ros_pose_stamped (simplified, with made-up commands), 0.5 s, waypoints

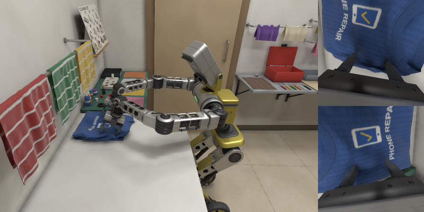R 663 -53 822, 37 -1 -93, 93 -2 37, 79. L 634 122 819, 37 -1 -93, -93 2 -37, 79. Base. Camera 414 1110 1526, -6 -88 -48, -100 5 2
right_pose: {position: {x: 0.6630, y: -0.0534, z: 0.8218}, orientation: {x: 0.701, y: 0.688, z: 0.131, w: 0.135}}
right_gripper: {position: 0.0789}
left_pose: {position: {x: 0.6338, y: 0.1219, z: 0.8191}, orientation: {x: -0.686, y: 0.703, z: -0.134, w: 0.133}}
left_gripper: {position: 0.0789}
base: {forward: 0.0000, left: 0.0000, turn_left: 0.000}

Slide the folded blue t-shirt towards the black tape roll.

right_pose: {position: {x: 0.6623, y: -0.0530, z: 0.8301}, orientation: {x: 0.700, y: 0.687, z: 0.136, w: 0.140}}
left_pose: {position: {x: 0.6328, y: 0.1221, z: 0.8284}, orientation: {x: -0.685, y: 0.701, z: -0.140, w: 0.138}}
base: {forward: 0.0001, left: 0.0000, turn_left: 0.000}
